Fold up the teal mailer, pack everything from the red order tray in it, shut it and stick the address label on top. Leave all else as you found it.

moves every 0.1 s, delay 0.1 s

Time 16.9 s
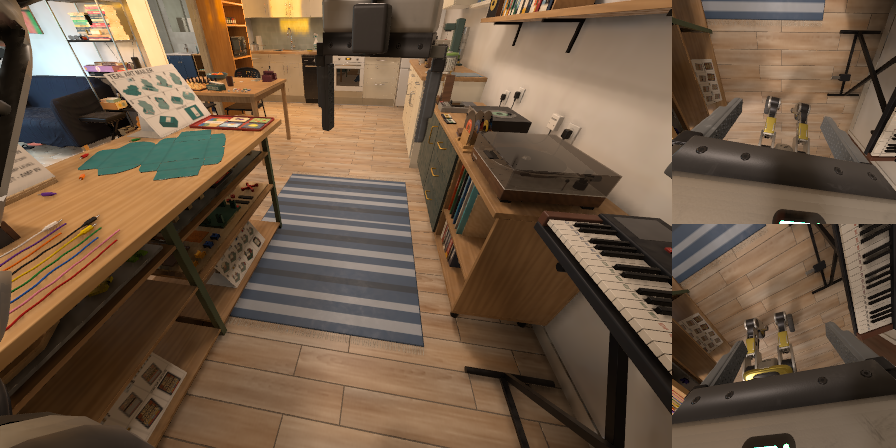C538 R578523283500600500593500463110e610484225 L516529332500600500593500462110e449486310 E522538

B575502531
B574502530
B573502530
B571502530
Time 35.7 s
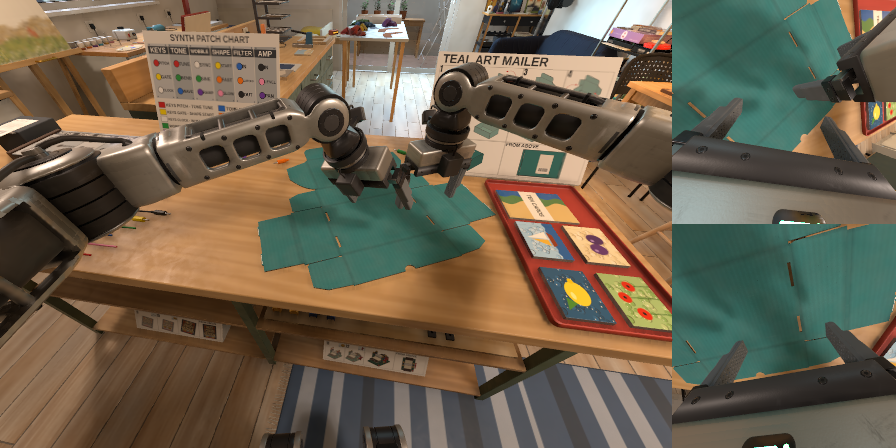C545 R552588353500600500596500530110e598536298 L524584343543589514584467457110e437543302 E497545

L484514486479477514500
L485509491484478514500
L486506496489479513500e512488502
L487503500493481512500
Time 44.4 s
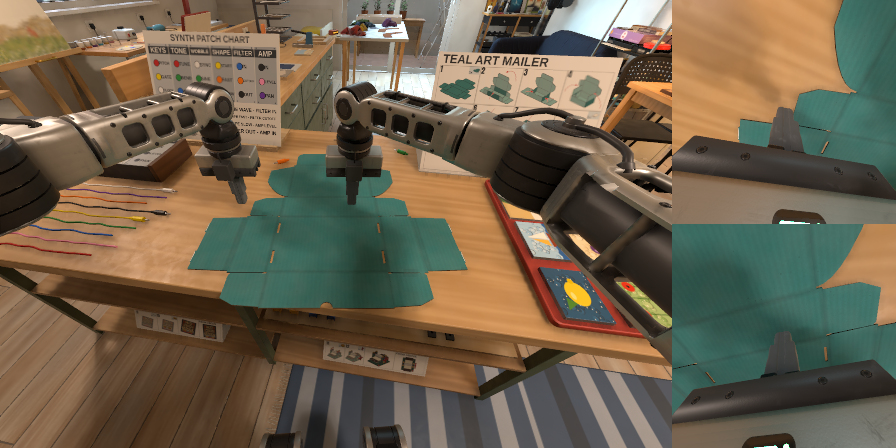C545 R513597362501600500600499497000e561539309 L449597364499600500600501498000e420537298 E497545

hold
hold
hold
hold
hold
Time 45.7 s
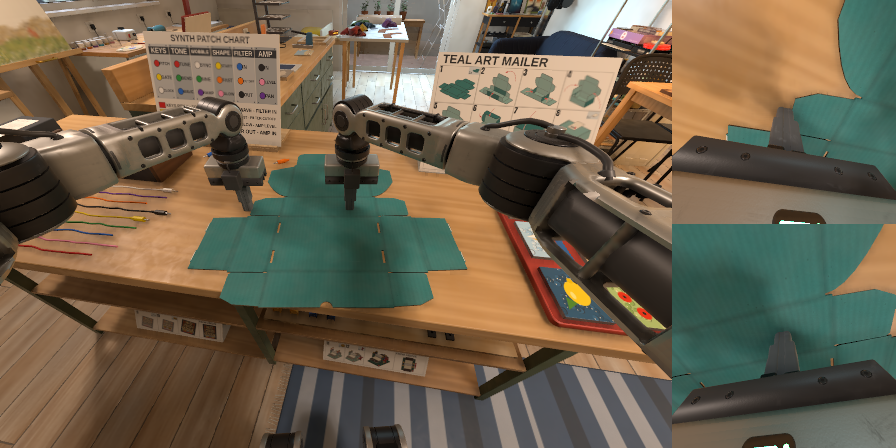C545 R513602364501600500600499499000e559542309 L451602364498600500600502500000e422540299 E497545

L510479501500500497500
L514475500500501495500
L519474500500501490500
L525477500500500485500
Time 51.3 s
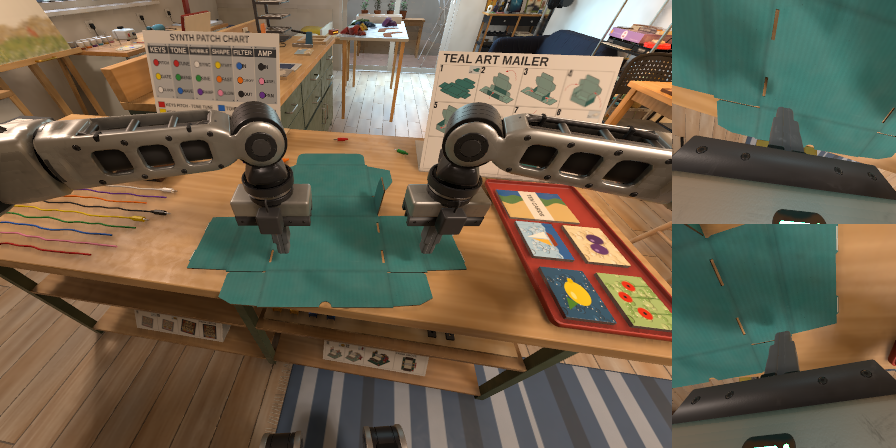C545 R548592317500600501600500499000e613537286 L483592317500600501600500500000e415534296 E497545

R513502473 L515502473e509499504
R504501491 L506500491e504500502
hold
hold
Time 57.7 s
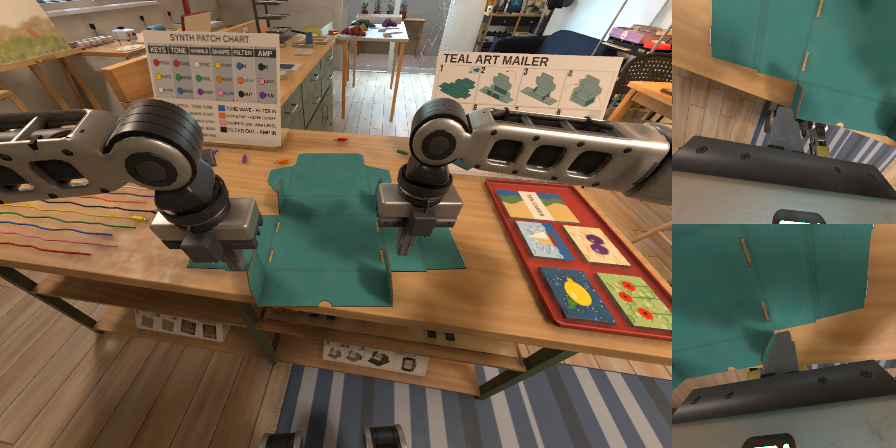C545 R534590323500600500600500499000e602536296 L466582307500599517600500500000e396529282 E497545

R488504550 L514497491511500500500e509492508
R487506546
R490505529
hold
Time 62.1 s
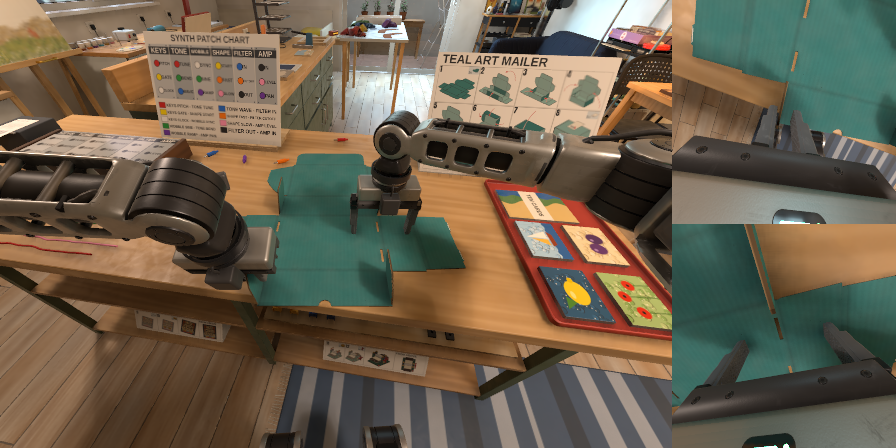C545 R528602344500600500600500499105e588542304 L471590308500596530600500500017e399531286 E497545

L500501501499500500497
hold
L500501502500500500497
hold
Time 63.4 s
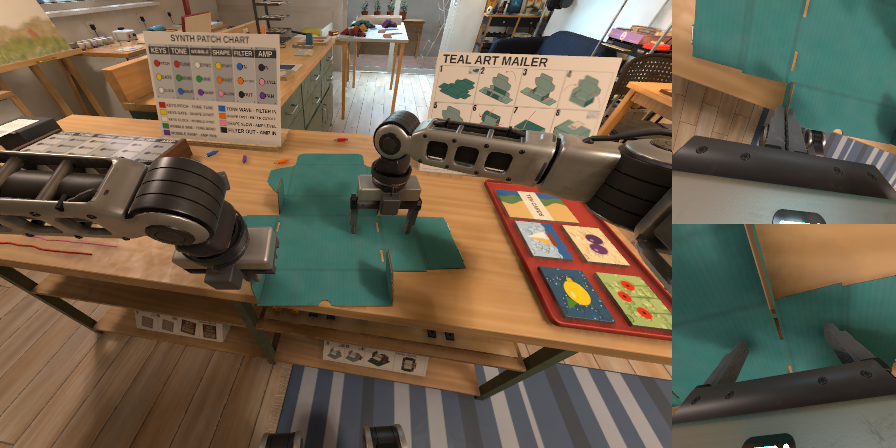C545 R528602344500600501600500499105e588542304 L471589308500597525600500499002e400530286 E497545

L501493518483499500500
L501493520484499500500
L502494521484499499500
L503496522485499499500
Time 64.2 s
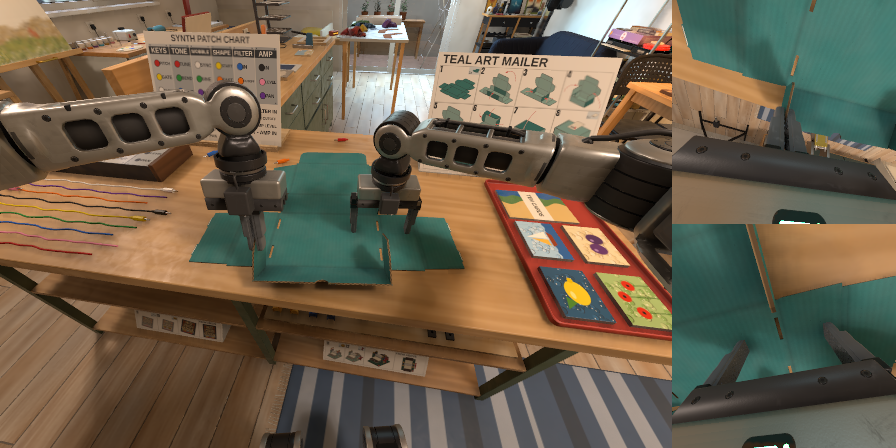C545 R529602345500600501600500497105e588542304 L470586321498596472600501498003e414532296 E497545

L503510521486498499500e528510513
L503513519485498499500
L503515516484499500507
L503516513485499500500e539510510
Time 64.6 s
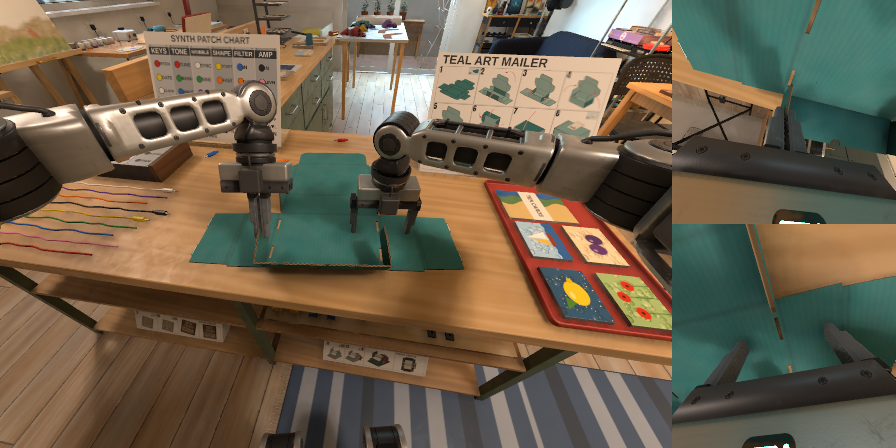C545 R528602345500600501600500497105e588542304 L471588329499586449600501499003e429536302 E497545

L503516509486499499500e539509508
L502517506487499500500e544504505
L503514506492499500500e538501502
hold
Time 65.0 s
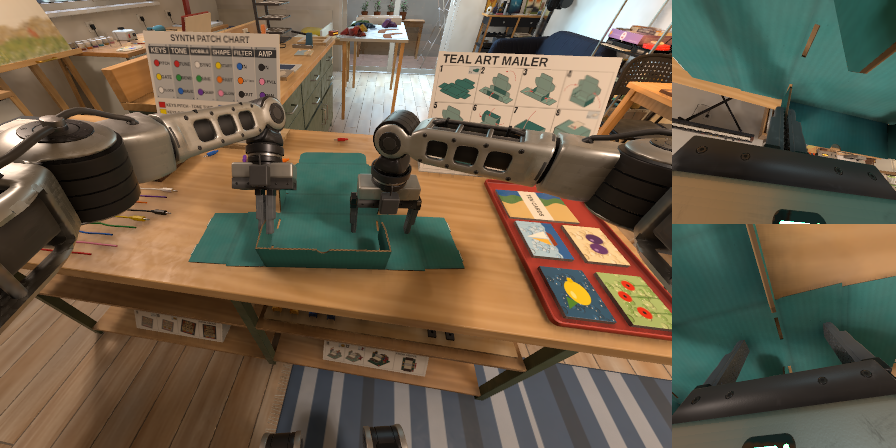C545 R528602345500600501600500497105e588542304 L471592332499574433600501499003e447537304 E497545

hold
L502504502
hold
hold
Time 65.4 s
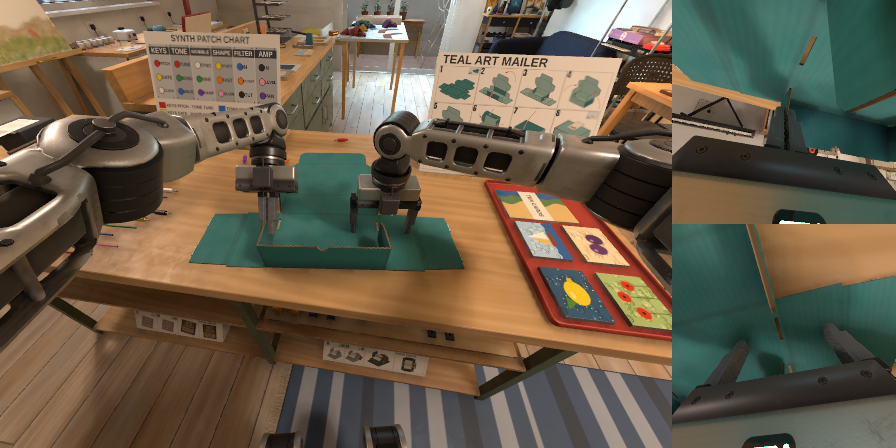C545 R528602345500600501600500497105e588542304 L471593333499573432600501499003e448537304 E497545

R500513498506498499500
R500513498514498499500
R500513498517498499500
R501513497517498499500e512501494
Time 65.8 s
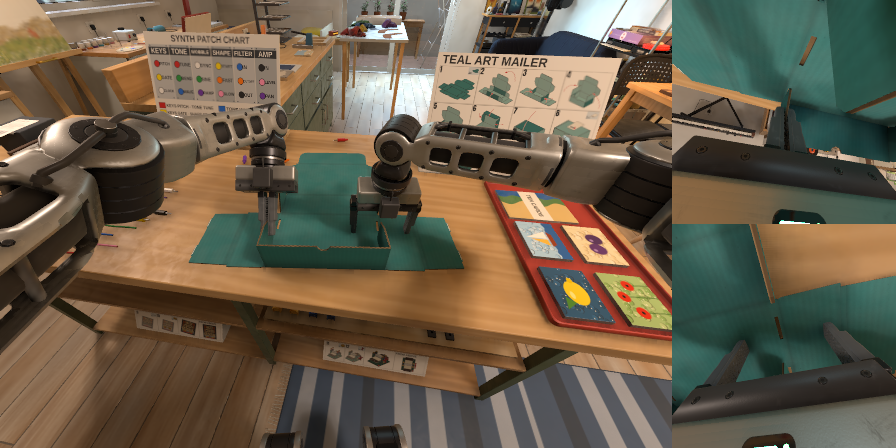C545 R528602345500599516600500497105e592542302 L471593333499574432600501499003e448537304 E497545

R501513497517498498500
R501513497516498498500
R501512497515498498500
R500512497514498498500
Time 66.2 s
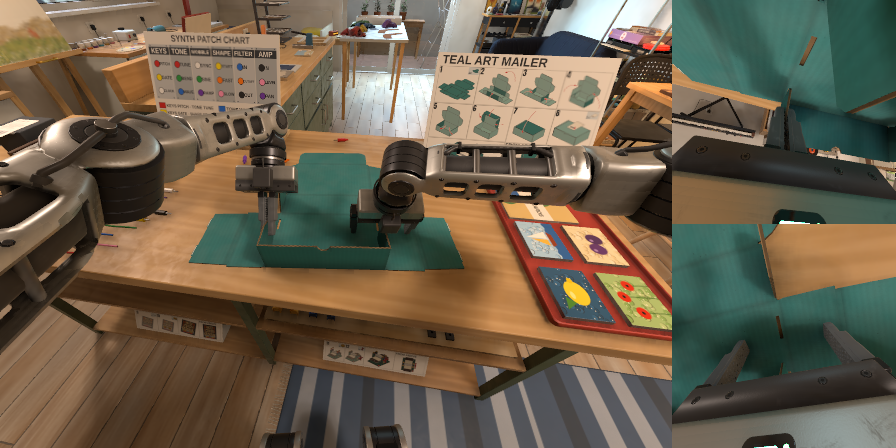C545 R528601345501591542600500497105e596542300 L471593333499574432600501499003e448537304 E497545

R500512497508498498500
hold
hold
L502500502500499500540
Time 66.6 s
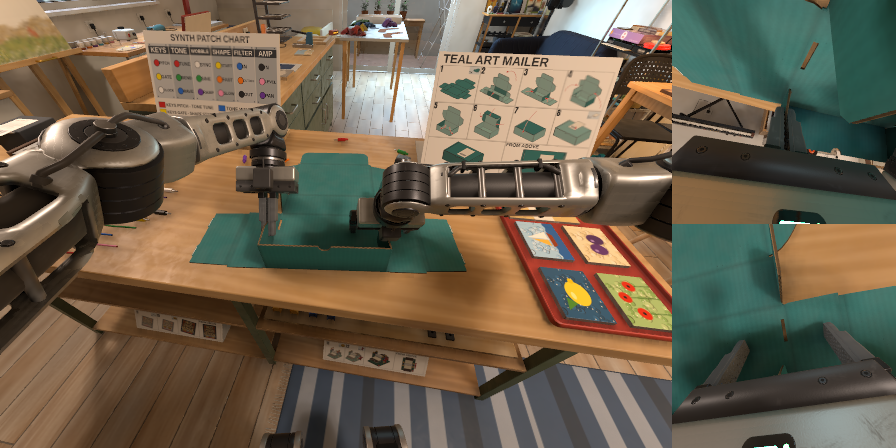C545 R528601345501586550600500499105e597542299 L471593333499574432600500499003e448537304 E497545

L502498503500499500540e506495499
L501496504500500500528e512492500
L500495507502500500500e513492501
L501497515508500500500e506490500
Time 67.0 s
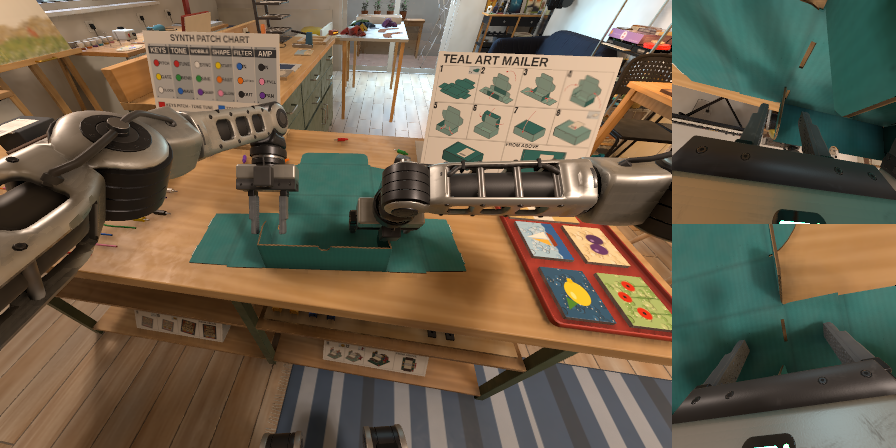C545 R528601345501586550600500499105e596542299 L471592334499574432600500499043e452535304 E497545

L501500522514500500500e499488501
L501502526517501500500e494488501
L501501526517501500500e489488499
L501501526518501499500e486488501
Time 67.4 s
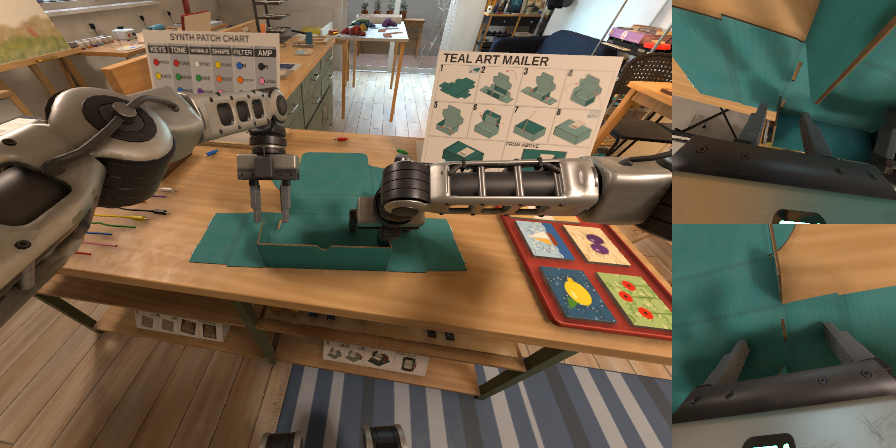C545 R528601344501587550600500499105e596542299 L472591343499586449600500499046e450530304 E497545

L501502527518500499500e486488499
L501501527518500500500
L501501527517501500500
L501501527517501499500
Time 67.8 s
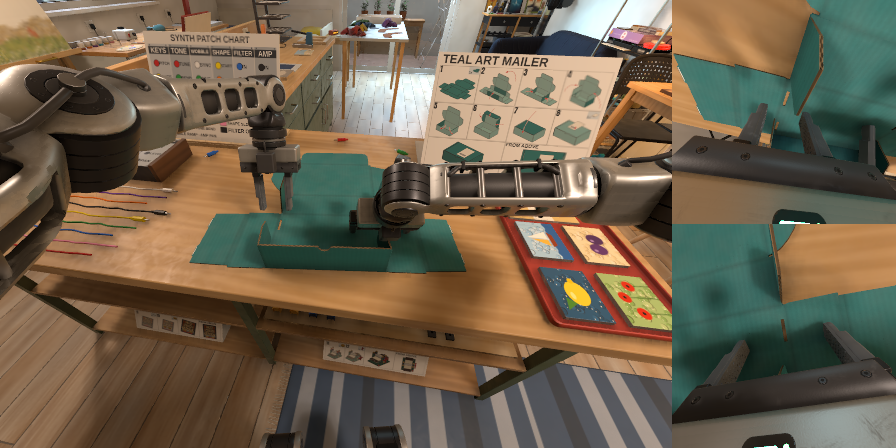C545 R528601344501587550600500499105e596542299 L472592353499595470600500498046e446527304 E497545

L501501527518501499500
L501499526518500500500
L501499526517500500500
L500500527517500500500
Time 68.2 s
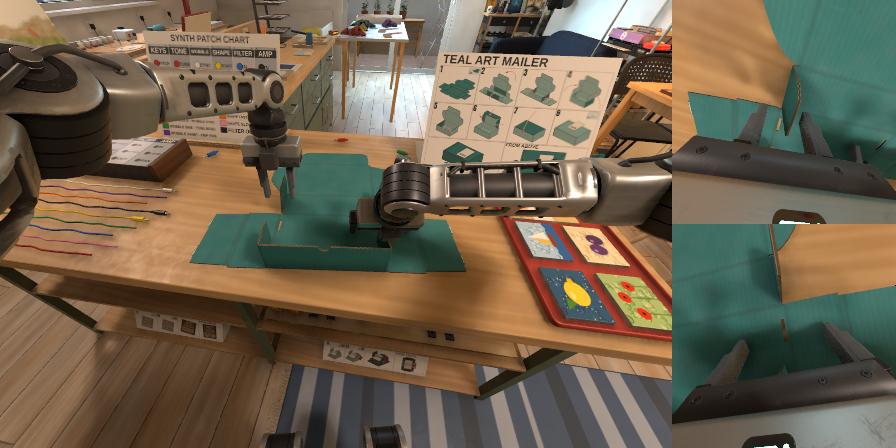C545 R528601345501586550600500499105e596542299 L472592365500600499600500497046e441522303 E497545

L501500525517501500500
L501500516511501499500
L500500506
L500500501500500500500
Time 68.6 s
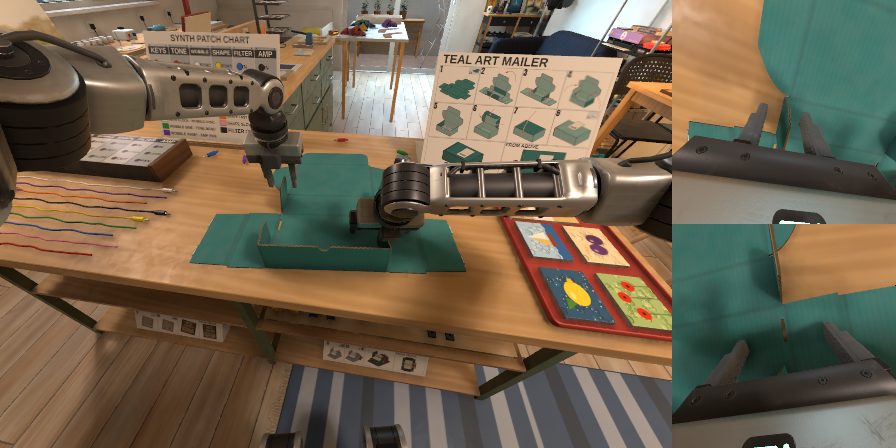C545 R528601345501586550600500499105e596542299 L473592374501598518600500496046e439521302 E497545

hold
L500501500500500500497
hold
L500500500501500500497
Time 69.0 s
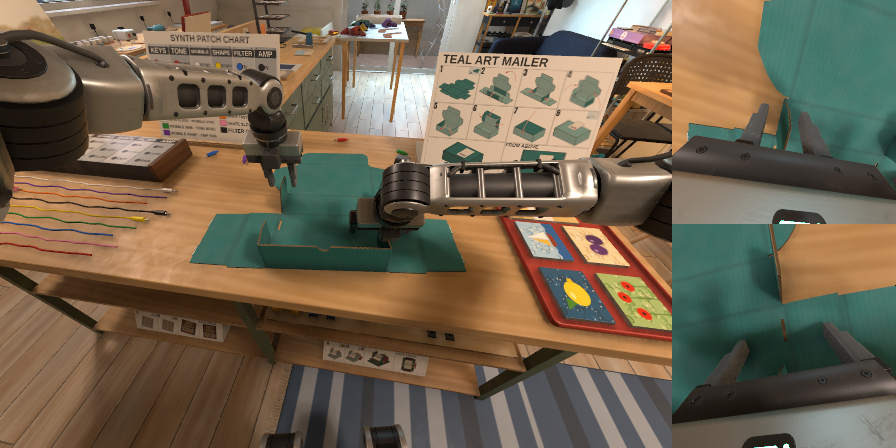C545 R528601345501586550600500499105e596542299 L472592374501598518600500496043e439520302 E497545

L500494494505500500500
L499489486509500500497e472477489
L499488480511500500500e468476486
L500490479512500500497e470482486
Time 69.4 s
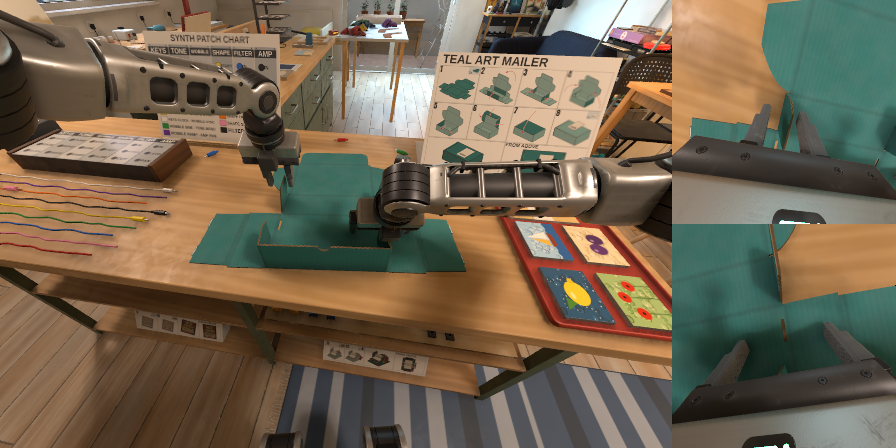C545 R528601345501586550600500499105e597542299 L472588368501596529600501496037e430512299 E497545

L500493479512500499500e473487487
L500497478511500499497e475492488
L500501477511500500500e477497489
L500503477511500500497e479502491
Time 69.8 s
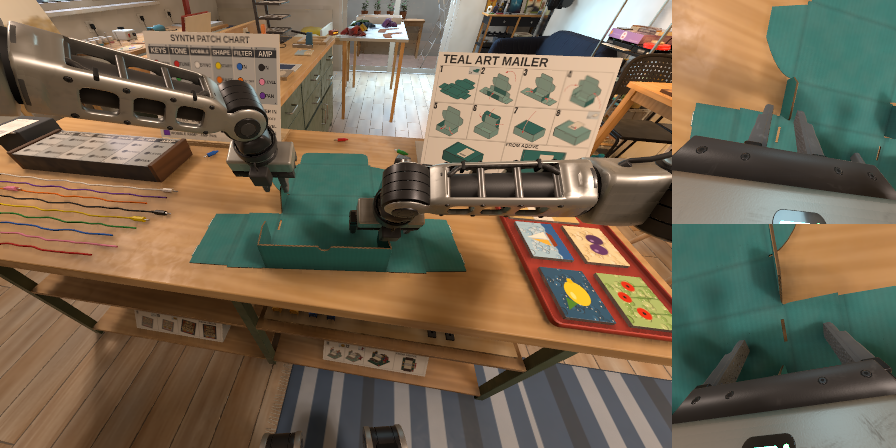C545 R528601345501586550600500499105e597542299 L472586360501590544600501496031e421509294 E497545

L500506479512500499500
L500509480512500499497
L500513481511500500500
L500513484511500500497
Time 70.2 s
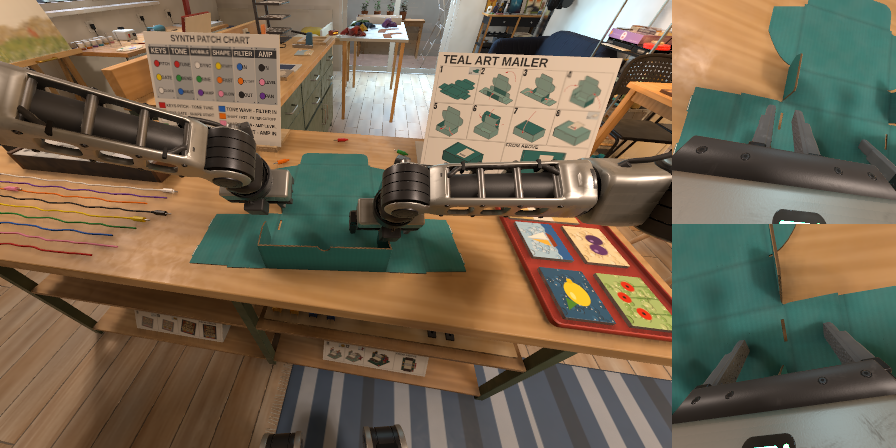C545 R528601345501586550600500499105e596542299 L472589349502579561600500496025e413511291 E497545

L500509491
L500503497502500500497
hold
L500501501500500500497
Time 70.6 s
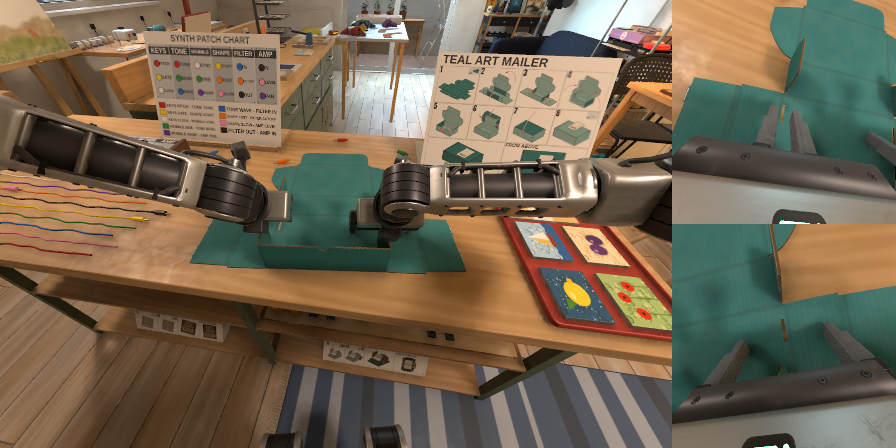C545 R528601345501586550600500499105e596542299 L472591347502575566600501496019e412513291 E497545

hold
L500500501500500500497
hold
L501500500500500500497
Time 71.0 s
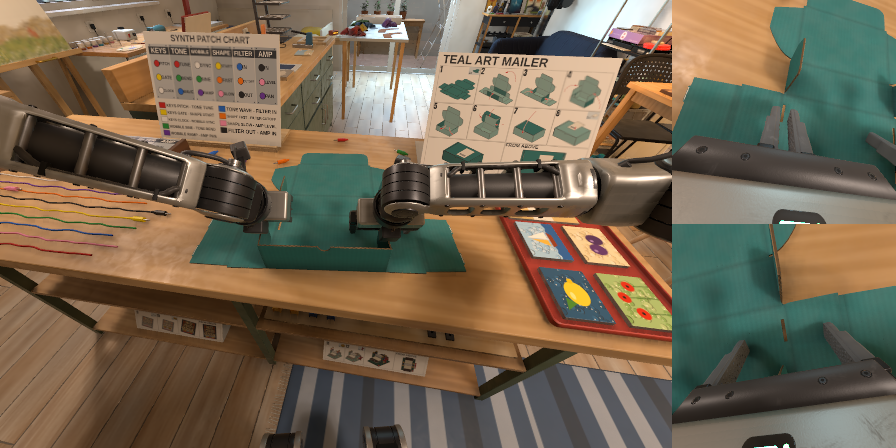C545 R528601345501586550600500499105e596542299 L472591347502575566600500496013e411513291 E497545

hold
L500501501500500500497
L500501501
L500500502500500500533
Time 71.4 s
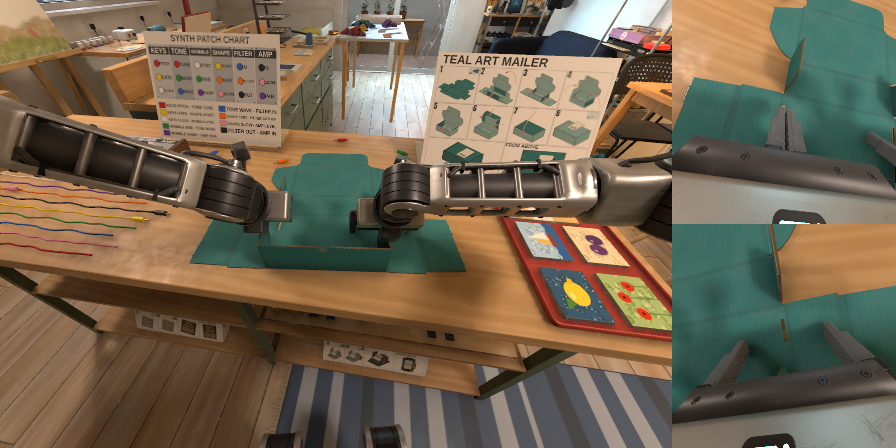C545 R528601344501586550600500499105e596542299 L472591347502575566600500496002e412513291 E497545

L501497504
L501495508
L501494511
L500496515497500500500
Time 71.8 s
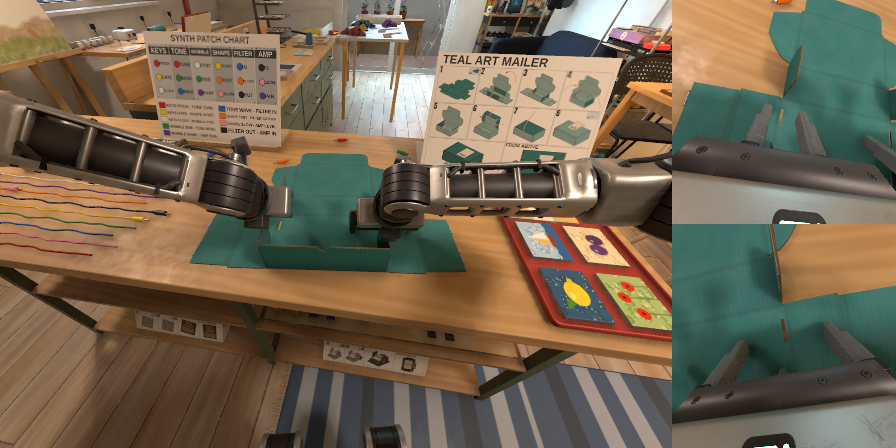C545 R528601344501586550600500499105e596542299 L472589350502575566600500496035e412513291 E497545

L500501521490500501500e506502504
L500504525484500501500e512505508
L501505526482500500500
L501503527482500500500
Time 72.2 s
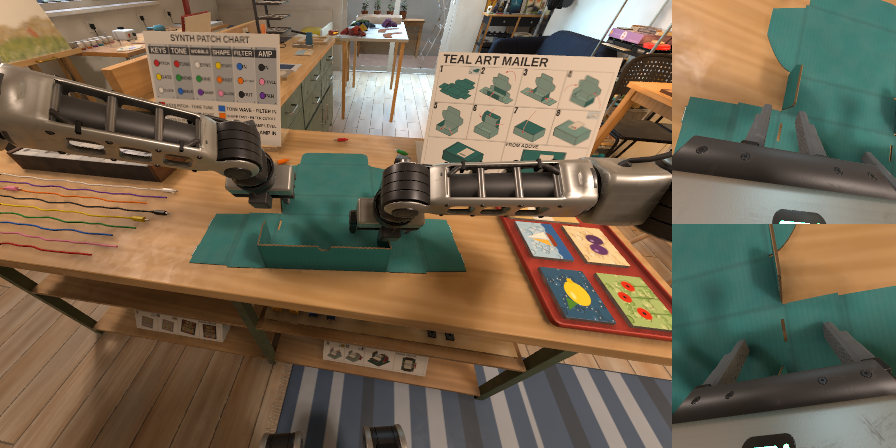C545 R528601344501586550600500499105e596542299 L472590360502587550600500496035e417514294 E497545

L501504526482500501500
L501503525482500501500
L501503523484500501500
L501502521486500500500
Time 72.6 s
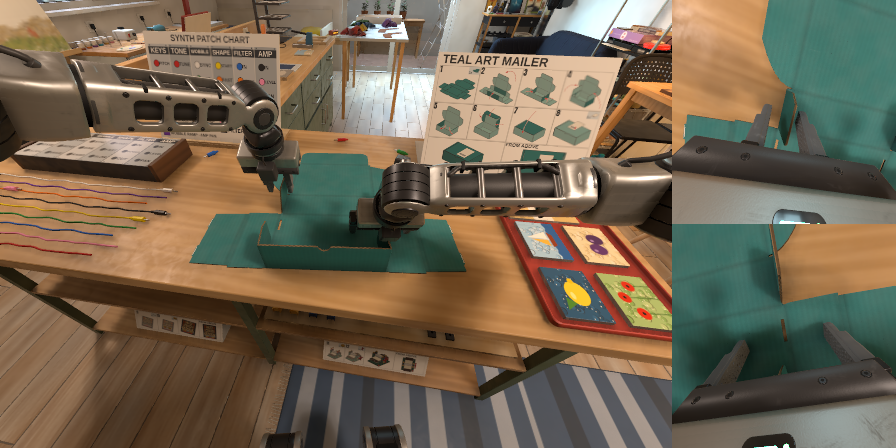C545 R528601344501586550600500499105e596542299 L472591370500597526600501496035e430521301 E497545

L500502513491500500500
hold
L499500502
L500500502500500500500
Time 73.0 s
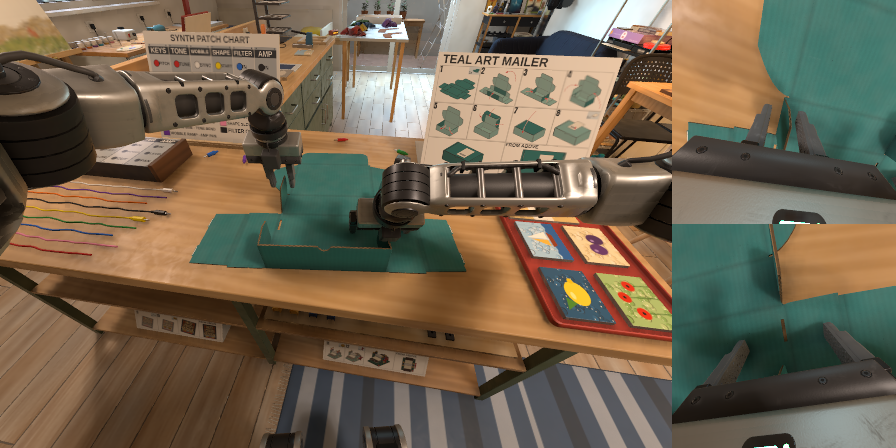C545 R528601344501586550600500499105e596542299 L473592373501598517600500496035e436525303 E497545

hold
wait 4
L500501500
hold
hold
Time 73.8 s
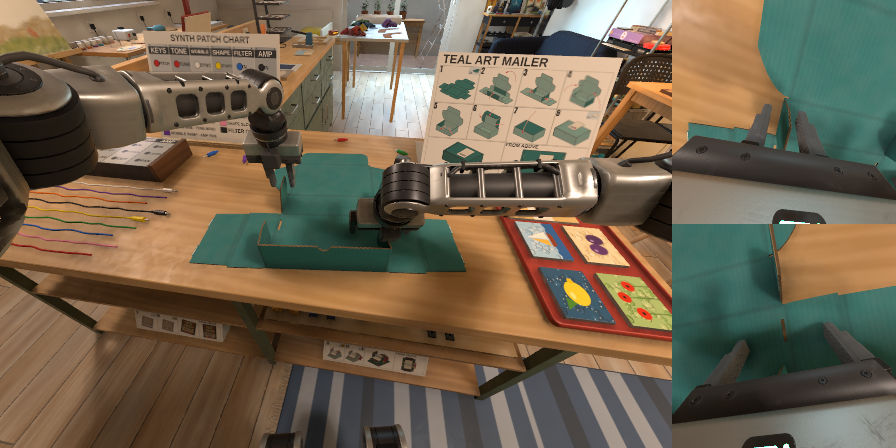C545 R528601344501586550600500499105e596542299 L473592373501598517600500496035e436525303 E497545

L500500500500500500497
hold
L500501501500500500497
L500501501
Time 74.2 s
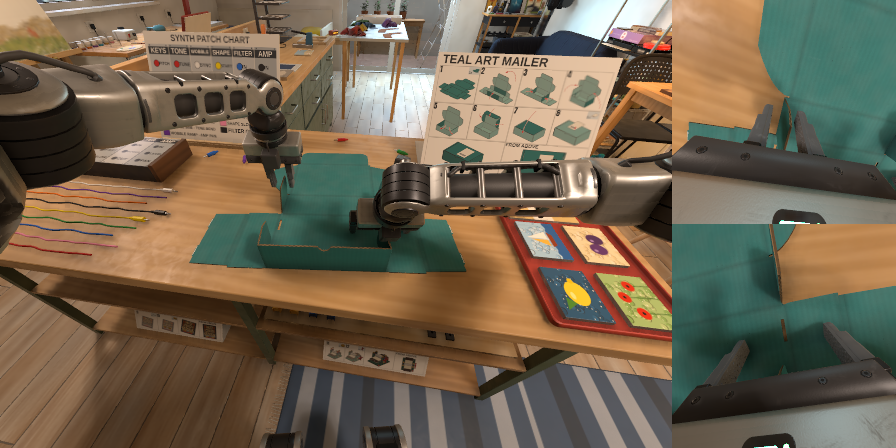C545 R528601344501586550600500499105e596542299 L473591373501598517600500496029e436525303 E497545

L500501500500500500497
hold
L500501501500500500497
hold
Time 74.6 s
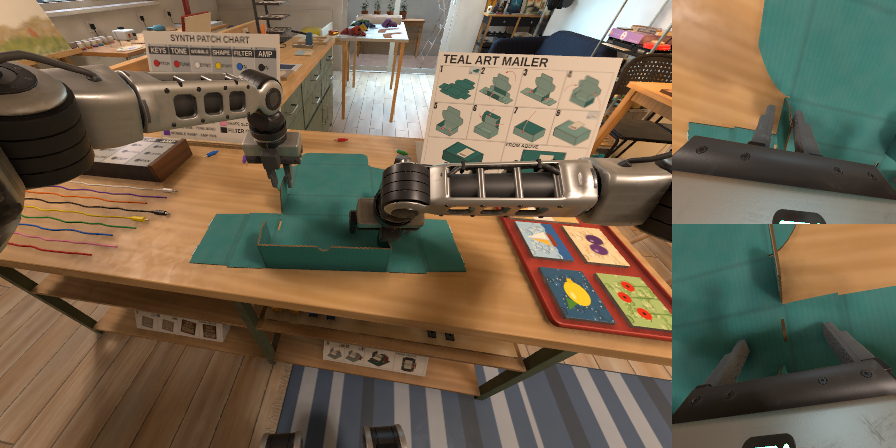C545 R528601344501586550600500499105e596542299 L472592373501598518600500496023e436525303 E497545

L501501501500500500497
hold
L500500500500500500497
hold
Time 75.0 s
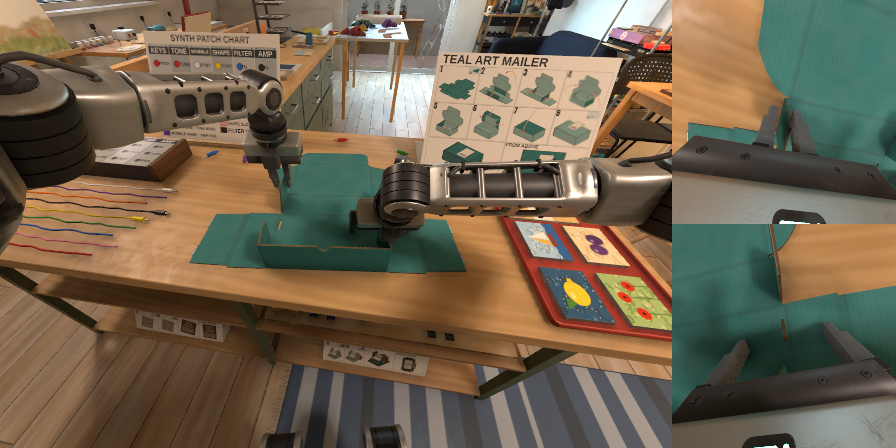C545 R528601344501586550600500499105e596542299 L473592373501598518600500496017e436525303 E497545

L500500501500500500497
hold
L500501500500500500497
L500501500
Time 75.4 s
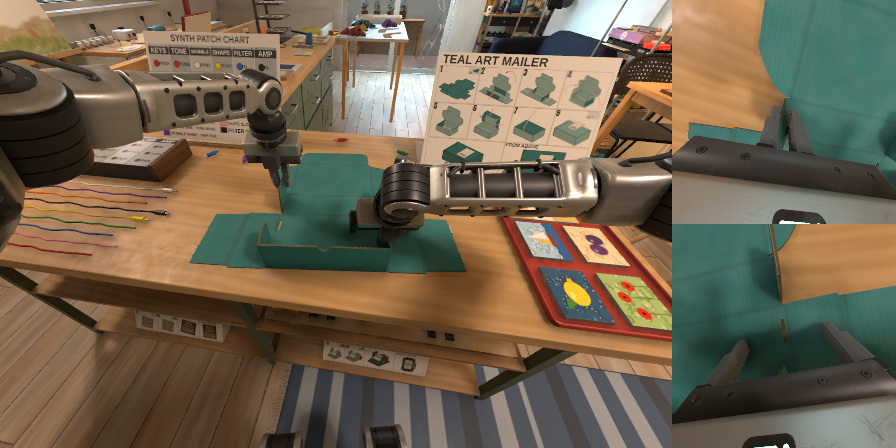C545 R528601344501586550600500499105e596542299 L473591373501598518600500496011e436525302 E497545

L500501501500500500497
hold
L501501501499500500497
hold
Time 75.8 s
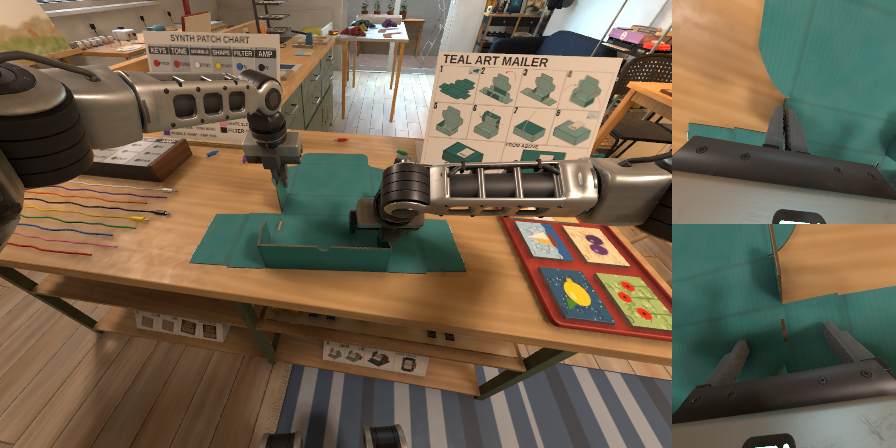C545 R528601344501586550600500499105e596542299 L473592373501598518600500496002e436525303 E497545

L500500500500500501500
L499495495504500501500
L499489487509500500500
L499487481511500499507e469473487
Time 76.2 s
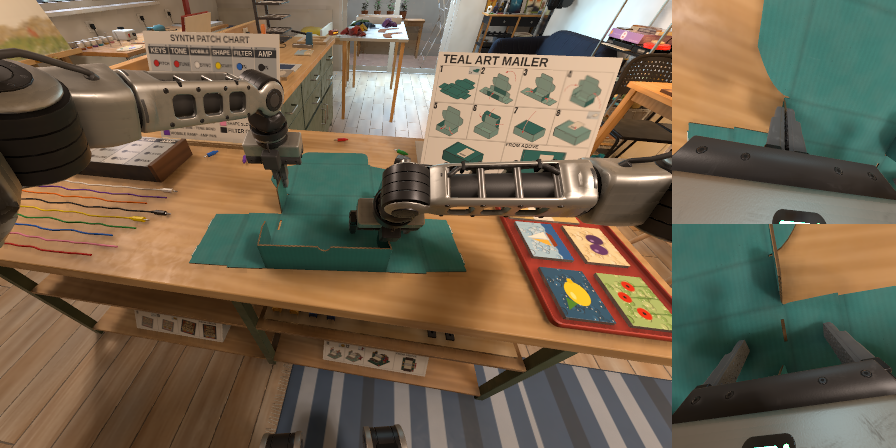C545 R528601344500586550600500499105e597542299 L472590372500597523600501496002e430521301 E497545

L501488477510501499500e473475486
L503491476509501499500e477479486
L504495475510502499507
L504499474510502499500
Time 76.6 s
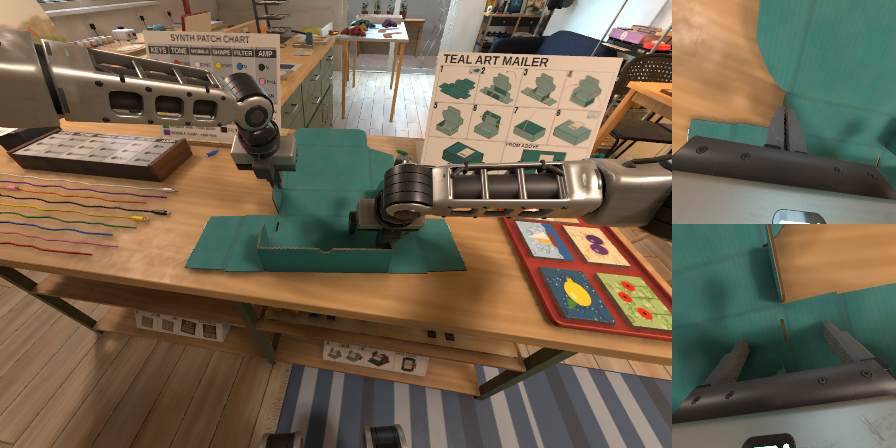C545 R527601344499586550600501500105e597542299 L471586363499591540600502498003e420512295 E497545

L504502474510502498500
L503506475510502498500
L503510475509502499500
L503516476509502499500
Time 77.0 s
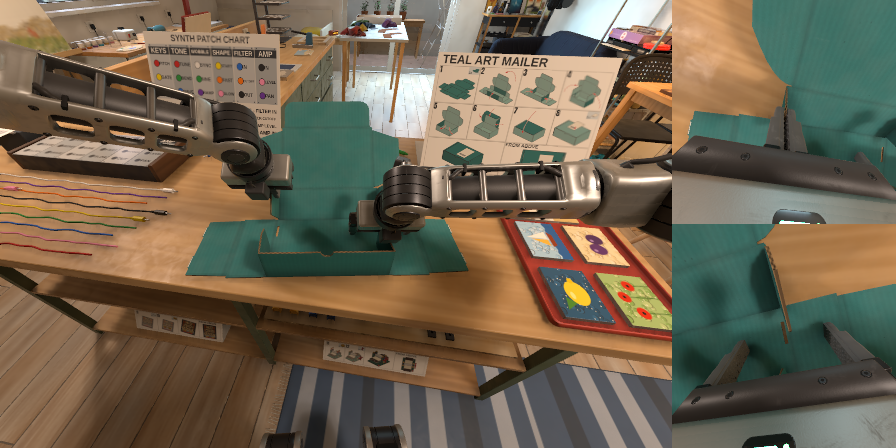C545 R528601344500586551600500500104e597542299 L471586354500582557600501498004e414509291 E497545

L503520478509503499500
L503519485505503499500
L503514494
hold
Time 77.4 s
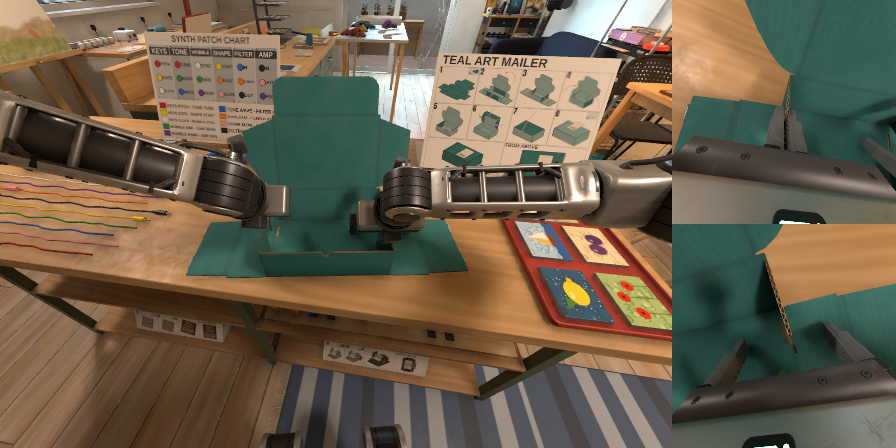C545 R528601344500586552600500500104e597543299 L471589347502574567600500497003e411513291 E497545

hold
L502510498499500500500
L501511495500498500500
L501512494500497500500
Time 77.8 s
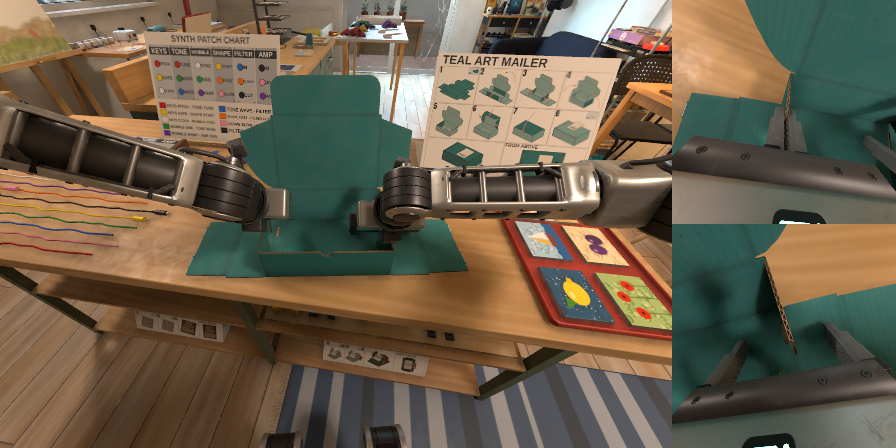C545 R528601344500586552600500500104e597542299 L471590346501574568600500499003e411514291 E497545

L501511494500498500500
L501511493
L500510493
L500509495498500500500
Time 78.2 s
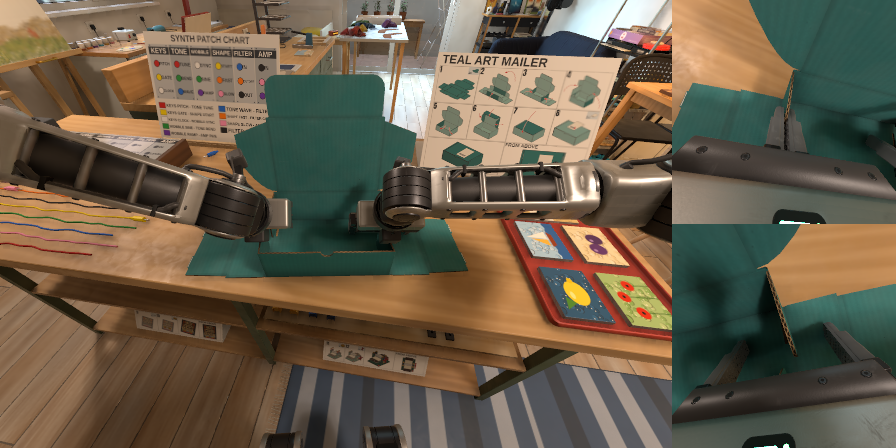C545 R527601344500586552600500500104e597542299 L471592344499572570600500502003e412515292 E497545

hold
hold
hold
R503508496500500499460 L500505499499500501490
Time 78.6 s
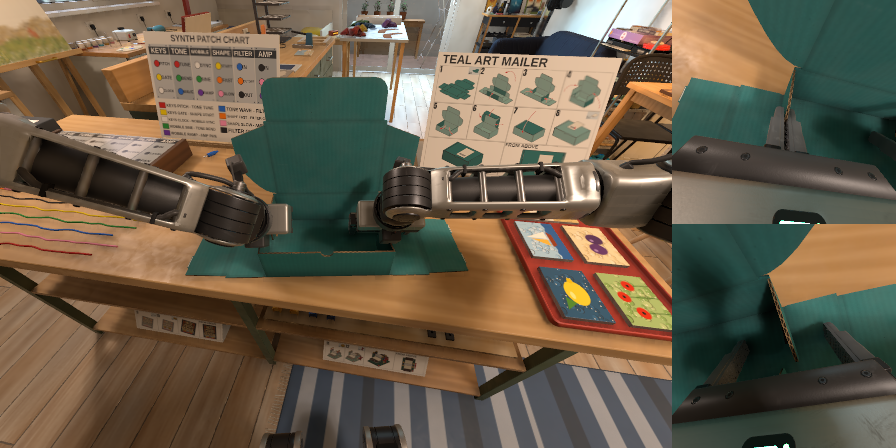C545 R527601344500586552600500500104e597542299 L471593343499572569600500502003e412516292 E497545

R502504493500499500460 L500505499500500501500
R502503493500499500460
R500503497501499500460
R500504499501500499460
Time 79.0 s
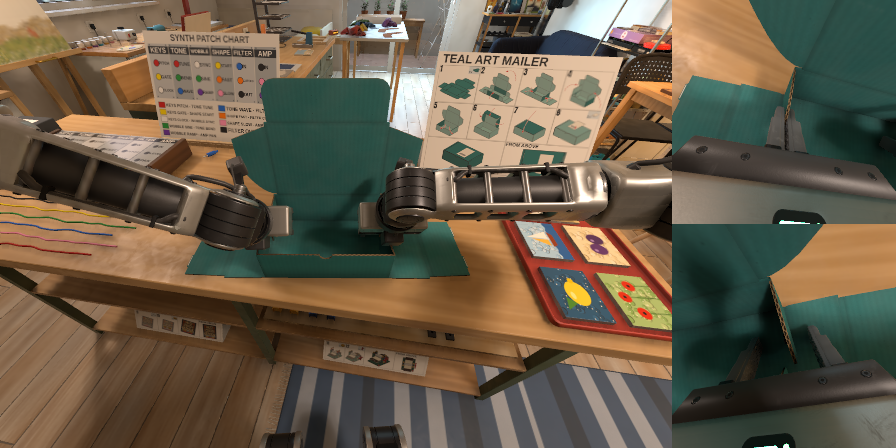C545 R528600342499586551600500501064e598542298 L472593342499571570600500501002e412516292 E497545

R501505499501500499460
R501508499
R501512499
R501512498501500500465
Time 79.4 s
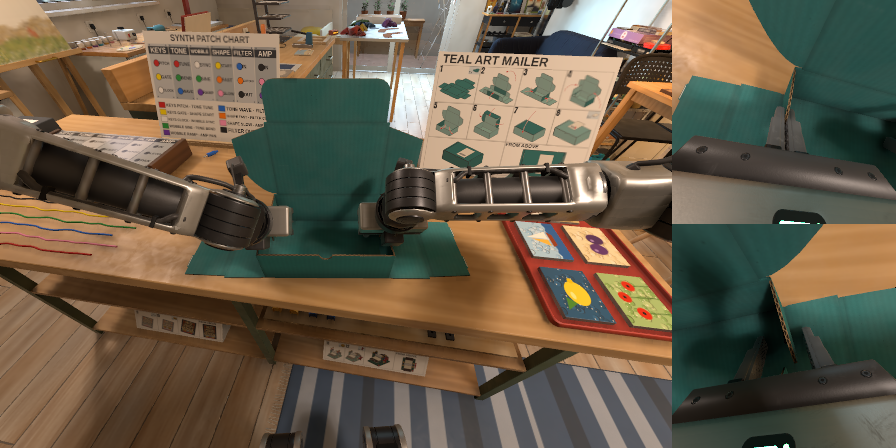C545 R528601342499586551600500501025e598543298 L472593342499571570600500501002e412516292 E497545

hold
hold
hold
R497512498500498500500
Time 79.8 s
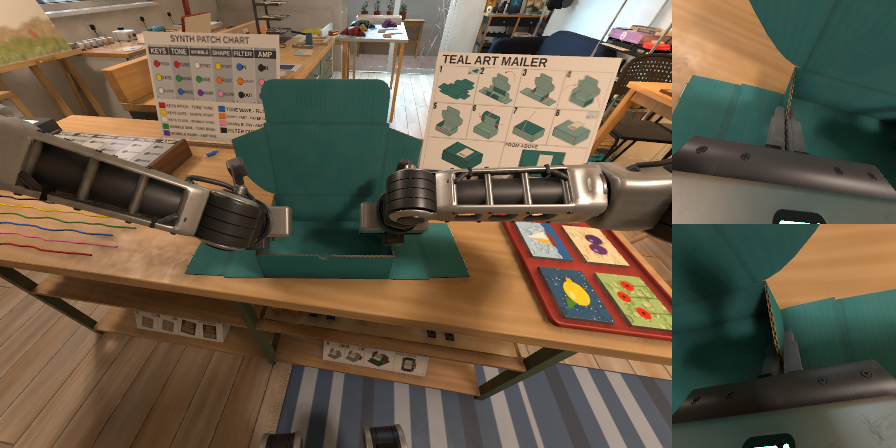C545 R529601342500586552600500500002e598543298 L472593342499571570600500502002e412517292 E497545

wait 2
L498503500499500500540
L498502499499500500540
L499499497499499501540
L500495495498500501517
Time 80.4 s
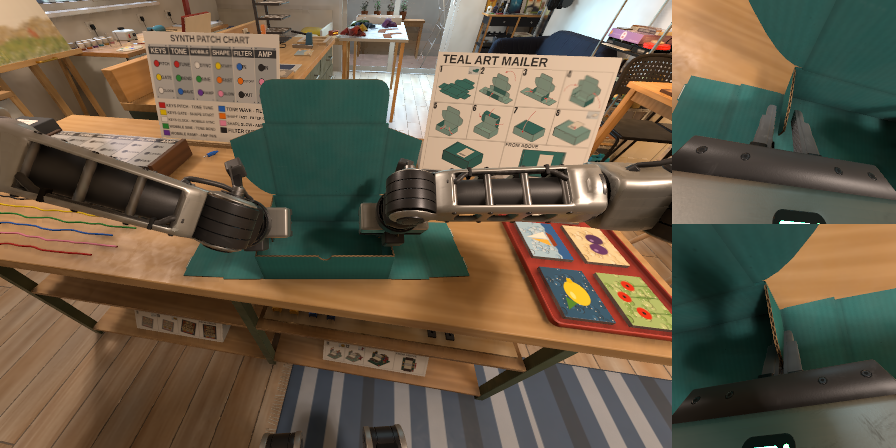C545 R528601342500586552600500500002e598543298 L471593341499572570600500502042e411516292 E497545

L500493493492501500500
L499491492486501500500
L500490491483501500500
L500490490482501500500
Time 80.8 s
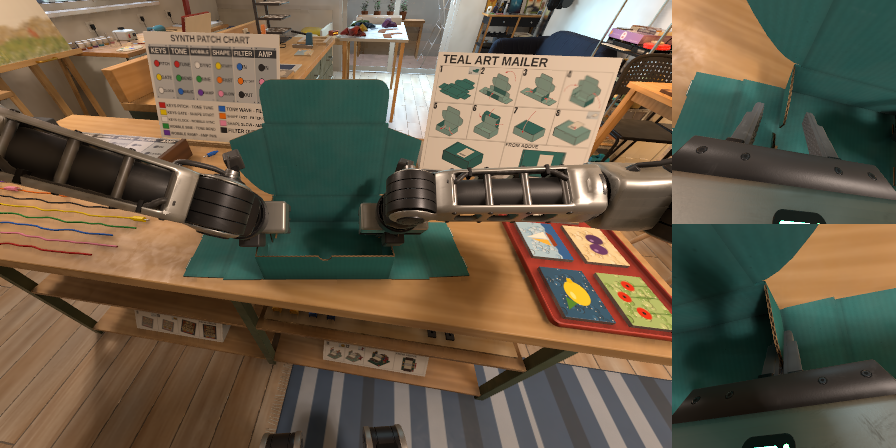C545 R528601342500586552600500501002e598543298 L471590338499580559600501500055e410511289 E497545

L495490490481501500500
L489489491482501500500
L474489494484501500500e483493484
L460490497486500500500e474498478
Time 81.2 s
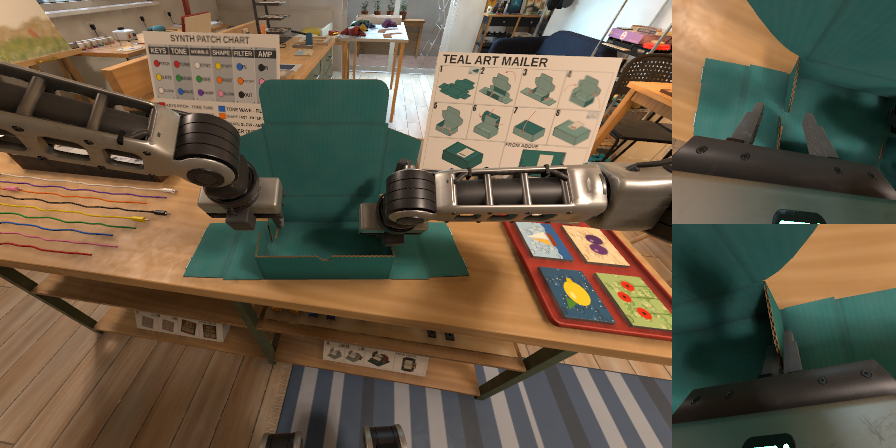C545 R528601342500586552600500500002e598543298 L468585333500593537600501499055e405506284 E497545

L452492499487500500500e472504477
L450496500487500500500e475507479
L450504502488500500500e480510483
L451512503489500501500
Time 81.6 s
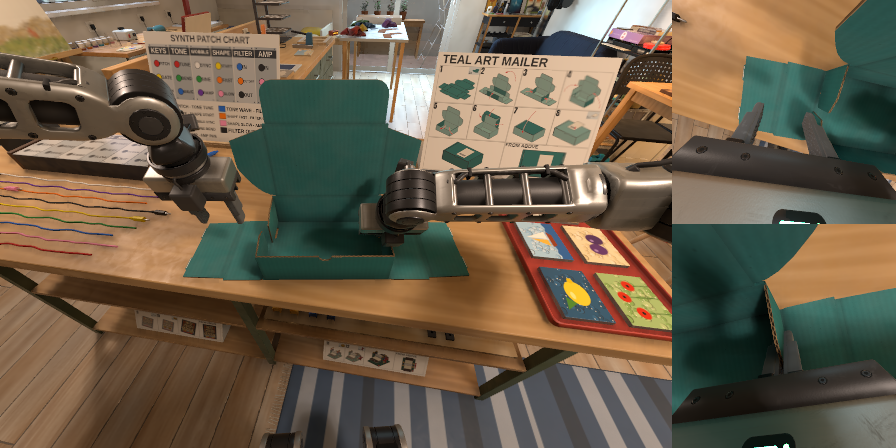C545 R528601342500586552600500501002e598543298 L447581333501598518600500499055e394509275 E497545

L453518504490500501500
L455522505491500501500e489520495
L461528505493500500500e492523499
L469533505494500500500
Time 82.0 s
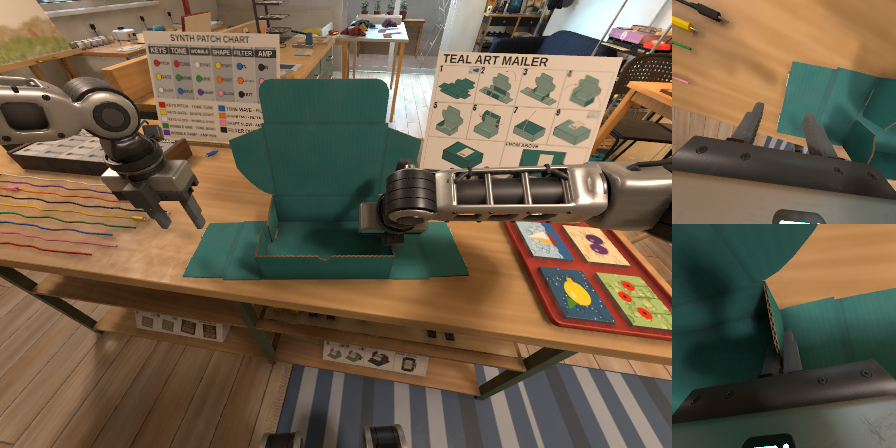C545 R528601342500586552600500501002e598543298 L427589334500600504600500499055e390517273 E497545

L484533503
L497529501499500501500
L506518501
L510506501
